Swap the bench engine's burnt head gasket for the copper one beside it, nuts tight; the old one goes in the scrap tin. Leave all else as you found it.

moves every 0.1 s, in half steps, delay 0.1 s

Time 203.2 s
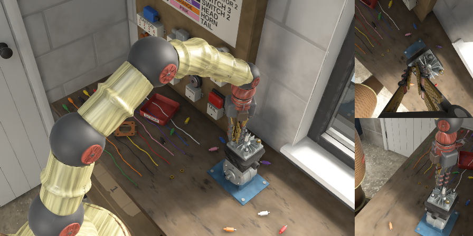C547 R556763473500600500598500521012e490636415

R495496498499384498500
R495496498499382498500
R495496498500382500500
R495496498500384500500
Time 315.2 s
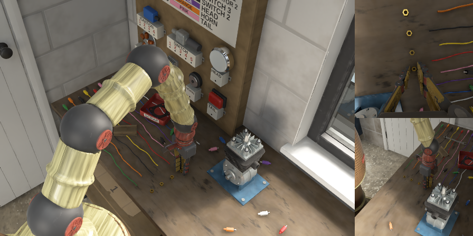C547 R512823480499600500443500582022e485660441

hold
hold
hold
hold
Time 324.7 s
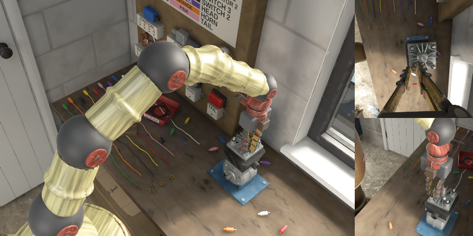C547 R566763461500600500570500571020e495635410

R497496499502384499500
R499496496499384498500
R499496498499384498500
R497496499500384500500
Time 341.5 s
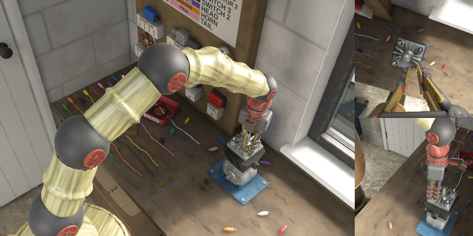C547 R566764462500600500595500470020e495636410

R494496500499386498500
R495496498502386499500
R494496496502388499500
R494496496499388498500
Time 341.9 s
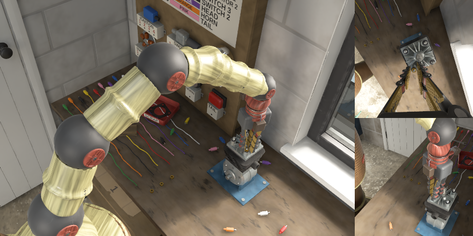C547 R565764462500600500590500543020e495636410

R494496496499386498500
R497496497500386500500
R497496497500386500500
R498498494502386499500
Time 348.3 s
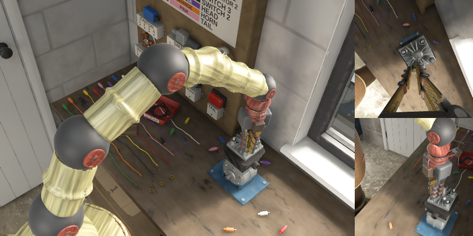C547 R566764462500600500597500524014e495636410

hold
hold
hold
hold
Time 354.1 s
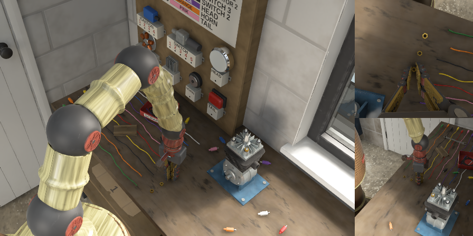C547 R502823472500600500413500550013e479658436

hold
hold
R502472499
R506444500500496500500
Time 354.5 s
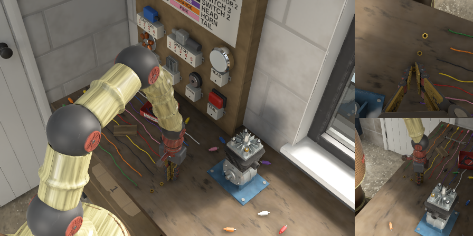C547 R502822472500600500413500550012e479658436

R525420504500474500500
R542412505500448500500
R556404510500434500500
R563402512500430500500
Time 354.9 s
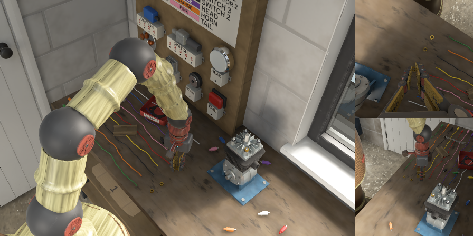C547 R509805473500600501403500526011e478647430

R566402513500430500500
R563402512498430501500
R563400512499430498500
R563400512499428498500
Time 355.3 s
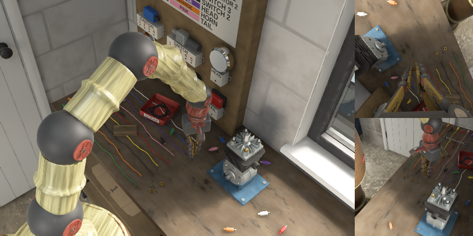C547 R523784476499600500404499473011e479638422

R565402511499428498500
R566404513500428500500
R572410513500428500500
R579418515501428497500
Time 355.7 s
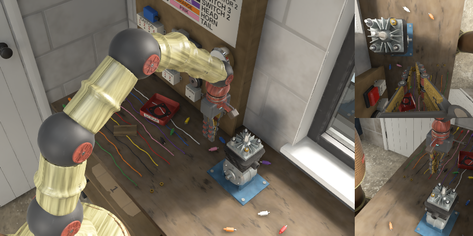C547 R540761479499600500437499422011e482632416

R591436517501430497500
R596454520500432500500
R589484518500438500500
R575508514501450497500
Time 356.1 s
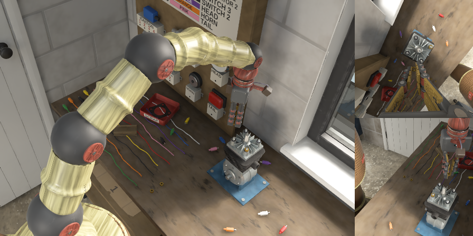C547 R559751482499600500477499403011e489635417

R545520508501470497500
R515522501501488497500
R499524498
R497522497
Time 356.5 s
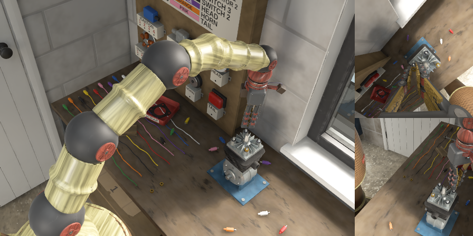C547 R568756483499600500496499400011e496642420

R497514499
hold
R497498499
hold
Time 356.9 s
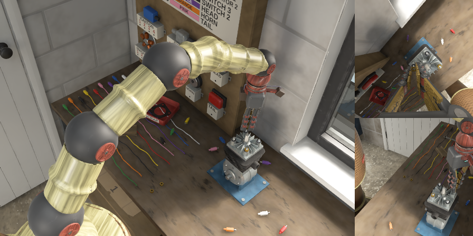C547 R568759483499600500496500400011e497644421

hold
hold
hold
hold
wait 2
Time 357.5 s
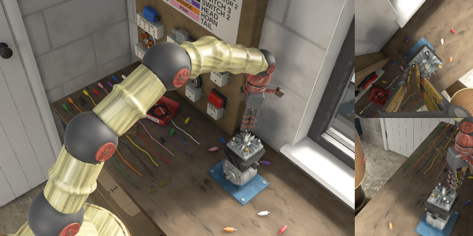C547 R568759483499600500496500400011e497644421

hold
R495494498
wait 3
R497498499
R498502501
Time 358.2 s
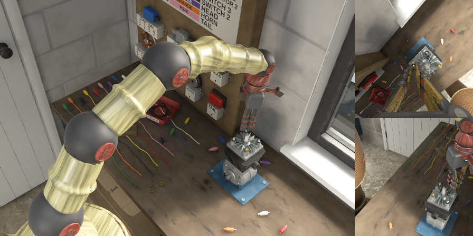C547 R567759483499600500496500400011e497643421

R498504501
R497504499
R497504499
R497506497
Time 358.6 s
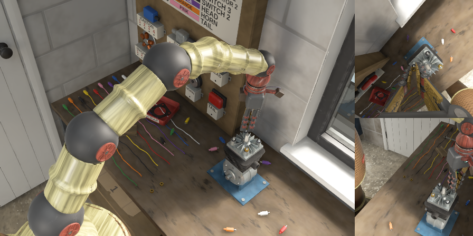C547 R567760484499600500496500400011e497644421

R497506497
R497504497
R497502499
hold
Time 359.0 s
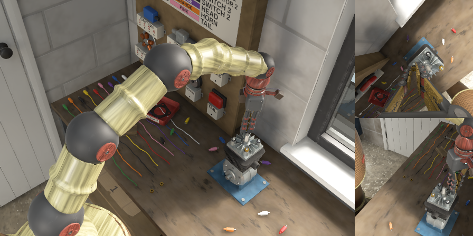C547 R568762484499600500496500400012e497645422

R495498498
hold
hold
R497498497500548500500
R497498497500596500500
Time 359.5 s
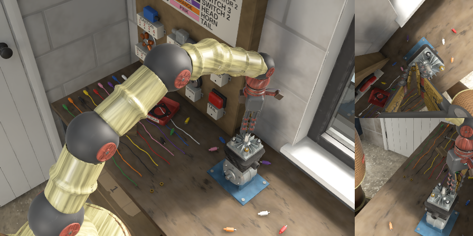C547 R568763484500600500496500400011e497645421

R497498497500614500500
R497498497500616500500
R495498498500616500500
R495498498501614502500
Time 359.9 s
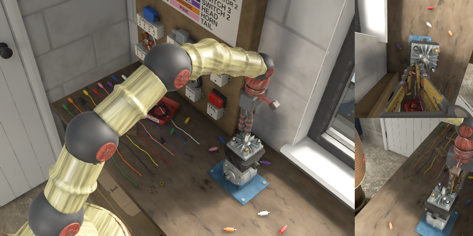C547 R568763484500600500426500433011e497645421

R495498498501614502500
R495498498501616502500
R495498498499616503500
R495498498499616503500
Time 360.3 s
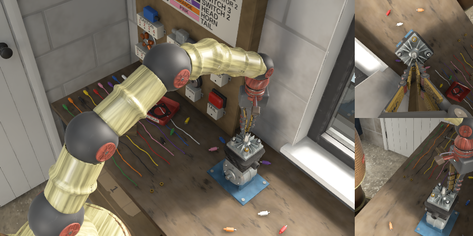C547 R568763483501600500401501513011e497644421

R495498498501616502500
R495498498501616502500
R495498498501616502500
R496498499501614502500
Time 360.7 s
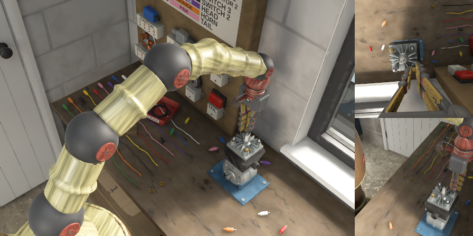C547 R568763483500600500456500590011e497645421

R496498499501614502500
R496498499501616502500
R496498499501616502500
R496498499501616502500
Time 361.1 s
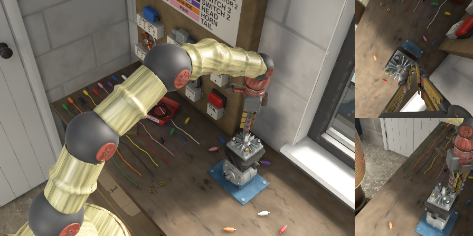C547 R568763483500600500530500595011e497645421

R496498499500616500500
R497498499500616500500
R497498499501614502500
R497498499501614502500
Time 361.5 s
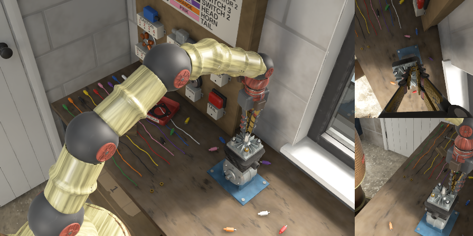C547 R567763483500600500593500538011e497645421

R497498499500616500500
R497498497500608500510
R497498497500570500509
R497498497500528500500
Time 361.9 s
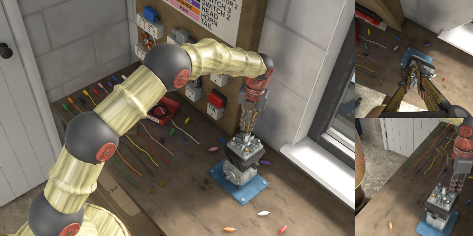C547 R567763484500600500590500456011e497645421

R497498497500504500500
R497494499500488500500
R497494499500448500500
R497496499500406500500
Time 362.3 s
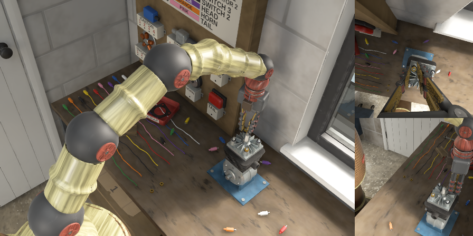C547 R567763483500600500585500448020e497645421

R497496499501388497500
R497494499501386497500
R497494499500384500500
R497496499500384500500
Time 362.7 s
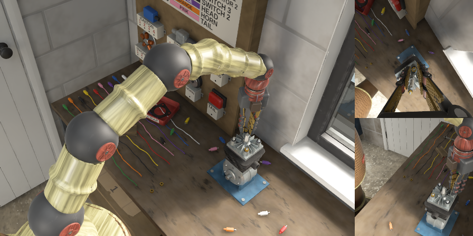C547 R567763483501600500598499522020e497645421

R497498499499384498500
R497496497499384498500
R497494499502386499500
R497496499502386499500
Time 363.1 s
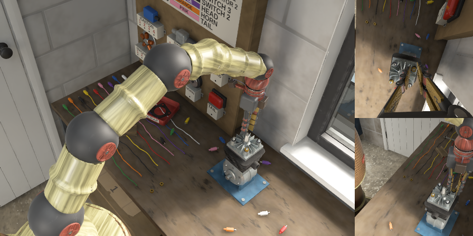C547 R567763483500600500545500589020e497645421

R497496497499384498500
R497496497499384498500
R497496499500386500500
R497496499500386500500
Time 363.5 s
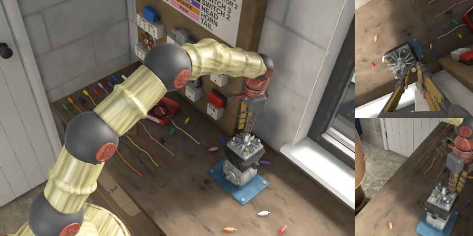C547 R567763483500600500461500592020e497645421

R497496499501384497500
R497496497501384497500
R497496497499384498500
R497496499499384498500
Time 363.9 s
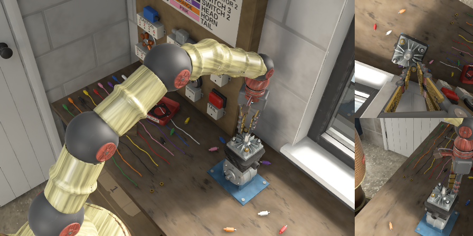C547 R567763483500600500404500529020e497645421

R498496501499386498500
R497496499500386500500
R497496497500384500500
R497496497501384497487
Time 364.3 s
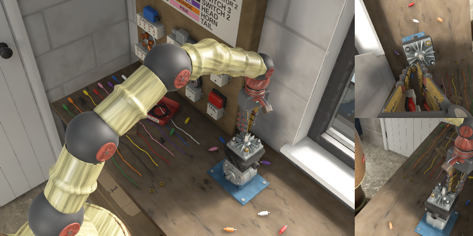C547 R568763483500600500416500446020e497645421

R496496499501384497500
R496496499500394500500
R497496499500434500500
R499496498502476499500
